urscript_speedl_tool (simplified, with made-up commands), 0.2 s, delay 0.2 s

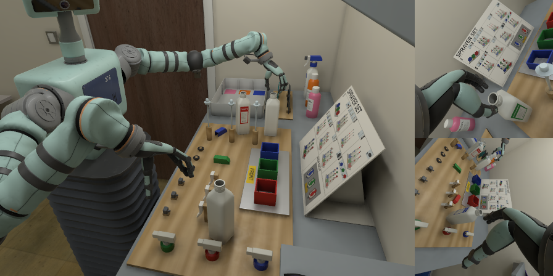R -100 376 441, 22 94 -26, 76 1 65, 81, tips 13 -10 103, 20 89 104, 6 90 105. L 252 427 1059, 0 100 0, -83 0 57, 40, tips 13 -13 105, 20 -65 105, 5 -65 105. Base. Camera 647, -3 52 85, 100 5 0

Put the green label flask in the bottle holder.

right: speedl(in_tool([0.000, 0.000, 0.000, 0.00, 0.00, 0.00]), a=5)
right: rq_move(0)
right: set_thumb([0.000, 0.000, 0.000])
right: set_index([0.000, 0.000, 0.000])
right: set_middle([0.000, 0.000, 0.000])
left: speedl(in_tool([0.001, 0.000, 0.038, -0.01, -0.01, -0.04]), a=5)
left: rq_move(130)
left: set_thumb([0.000, 0.000, 0.000])
left: set_index([0.000, 0.000, 0.000])
left: set_middle([0.000, 0.000, 0.000])
set_base([0.000, 0.000, 0.00])
